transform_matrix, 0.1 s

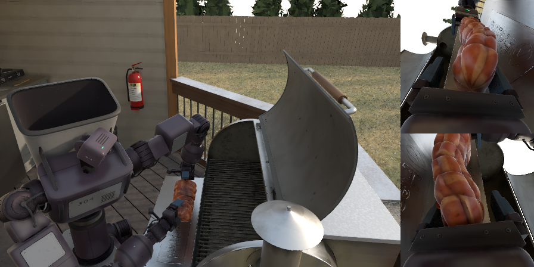R 255 365 797, -35 93 -3, 0 3 100, 89. L 100 518 795, 77 -63 -3, -3 2 -100, 89. Camera 1159 -253 1728, -70 57 -43, 63 77 1
right matrix: -0.935 -0.004 -0.354 0.255 -0.354 0.035 0.935 0.365 0.009 0.999 -0.034 0.797; gripper: 0.089
left matrix: -0.634 -0.026 0.773 0.100 -0.773 0.021 -0.634 0.518 0.000 -0.999 -0.034 0.795; gripper: 0.089

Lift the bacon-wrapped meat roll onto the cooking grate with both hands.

right matrix: -0.938 -0.010 -0.345 0.266 -0.345 0.045 0.937 0.358 0.006 0.999 -0.046 0.835; gripper: 0.086
left matrix: -0.641 -0.026 0.767 0.113 -0.767 0.022 -0.641 0.510 0.000 -0.999 -0.034 0.830; gripper: 0.086
